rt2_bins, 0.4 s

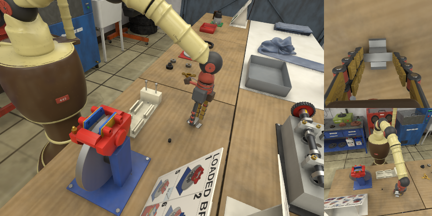R 716 398 35, -1 0 -100, 13 -99 0, 55. Base. Camera 1014 -165 605, -51 56 -65, 70 72 7

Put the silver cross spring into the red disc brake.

0 128 122 169 129 127 121 167 128 128 128
